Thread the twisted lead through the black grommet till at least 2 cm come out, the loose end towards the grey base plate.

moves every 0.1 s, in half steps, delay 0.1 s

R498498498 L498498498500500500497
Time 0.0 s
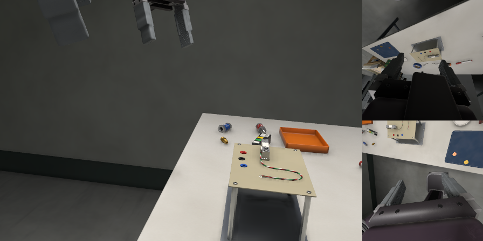C515 R471506356526590535518531407094e418396330 L492517452525590464570509571094e441411448

L503502495502508500500
L512508489505520497495
L522516479509534496500
L532524470513546495495
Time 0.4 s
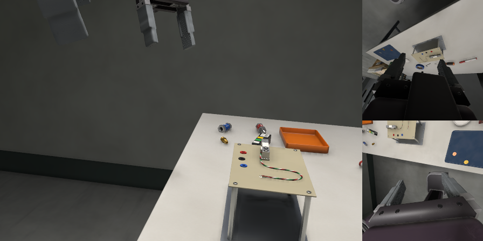C515 R470506356526590535518531407094e418396330 L493519450522591464577506564086e443412448

R500500498 L535528466513554493500
L537528465512556491494
L537528465514558491500
L537528463514558491495
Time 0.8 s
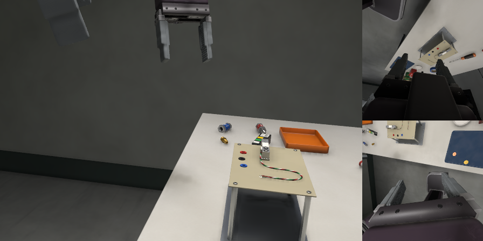C515 R471506356526590535518531407094e418396330 L502525443513593466596498529075e452418445

L537528463512556489500
L537528463512556489495
L536528461512556489500
L538528461512556489494
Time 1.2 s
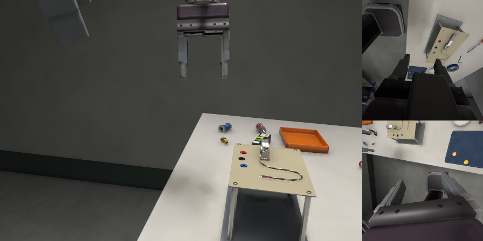C515 R471506356526590535518531407094e418396330 L510532436505596471598490485065e461425440

L538528461512556489500
L538528459512556487495
L538528457512554487500
L538530457512556489494
